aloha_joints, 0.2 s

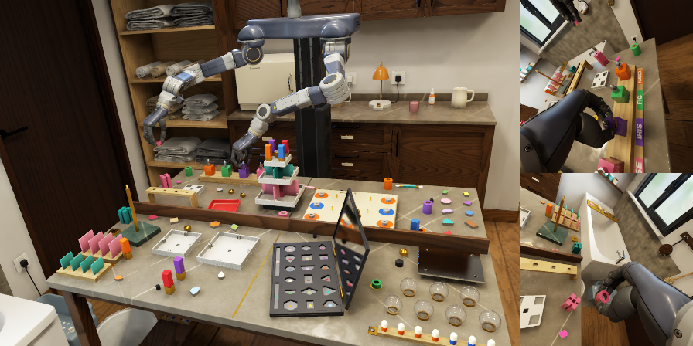R joints 51 76 -84 72 47 -62 47, 647 -355 221, 4 -2 -100, 94 -34 5, 18, tips 15 27 124, 24 59 126, 6 61 126, -10 43 56, -22 42 51. L joints 17 71 -112 88 38 -40 52, 464 -65 88, 2 -1 -100, -70 72 -2, 16, tips 16 -30 124, 24 -61 125, 5 -63 125, -10 -42 56, -21 -41 51. Torso joints 715. Base. Camera 1787 873 752, -77 -50 -40, -51 86 -9
[0.288, 1.242, -1.949, 1.529, 0.667, -0.695, 0.913, 0.17, 0.016, -0.030, 0.124, 0.024, -0.061, 0.125, 0.005, -0.063, 0.125, -0.010, -0.042, 0.056, -0.021, -0.041, 0.051, 0.889, 1.328, -1.461, 1.258, 0.823, -1.082, 0.815, 0.18, 0.015, 0.027, 0.124, 0.024, 0.059, 0.126, 0.006, 0.061, 0.126, -0.010, 0.043, 0.056, -0.022, 0.042, 0.051, 0.715, 0.000, 0.000, 0.000]

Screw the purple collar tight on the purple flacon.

[0.268, 1.362, -2.057, 1.469, 0.986, -0.454, 0.567, 0.02, 0.017, -0.046, 0.119, 0.023, -0.053, 0.123, 0.005, -0.055, 0.122, -0.011, -0.042, 0.056, -0.021, -0.041, 0.051, 0.889, 1.329, -1.461, 1.259, 0.822, -1.083, 0.815, 0.02, 0.016, 0.040, 0.121, 0.023, 0.054, 0.124, 0.005, 0.051, 0.121, -0.010, 0.042, 0.056, -0.022, 0.042, 0.051, 0.715, 0.000, 0.000, 0.000]
